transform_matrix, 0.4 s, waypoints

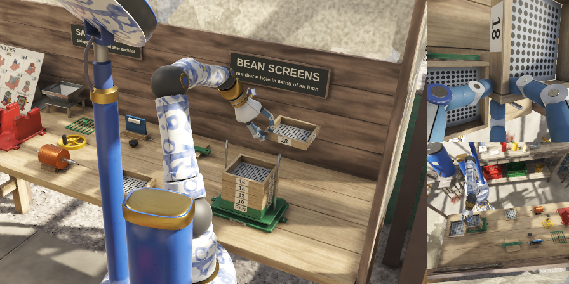R 553 -111 1087, 22 -55 -81, -61 -72 33, 12, tips 0 -14 144, 13 7 145, -12 7 144. Base. Camera -954 -301 1859, 86 21 -47, 25 -97 3
matrix: 0.763 -0.609 0.217 0.553 -0.421 -0.722 -0.549 -0.111 0.491 0.327 -0.807 1.087; gripper: 0.012; thumb: 0.000 -0.014 0.144; index: 0.013 0.007 0.145; middle: -0.012 0.007 0.144
base: 0.000 0.000 0.000

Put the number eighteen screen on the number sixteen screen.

matrix: 0.749 -0.627 0.215 0.474 -0.425 -0.703 -0.570 -0.015 0.508 0.335 -0.793 1.082; gripper: 0.000; thumb: 0.000 -0.001 0.137; index: -0.011 -0.003 0.128; middle: 0.006 -0.004 0.132
